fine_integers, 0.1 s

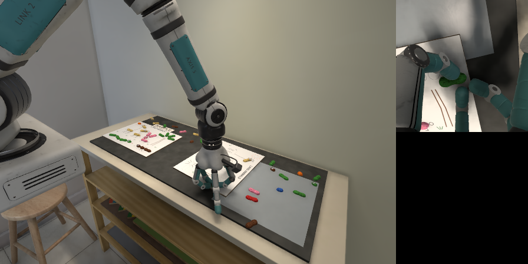R 450 -295 17, 3 -9 -100, -34 93 -10, 20, tips 0 -18 133, 110 -36 132, 10 14 132, -11 15 133, -105 -34 136. Base. Camera -5 -543 453, 74 52 -43, 58 -81 3
45040,-29496,1743,-5438,30750,-1494,1991,0,-1805,13274,10980,-3587,13195,987,1418,13235,-1087,1502,13305,-10505,-3434,13598,0,0,0

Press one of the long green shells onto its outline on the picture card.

45025,-29535,2103,-5439,30755,-1489,2044,0,-1818,13277,11318,-3679,12872,1001,1426,13231,-1104,1508,13300,-10934,-3561,13203,1,-6,-4
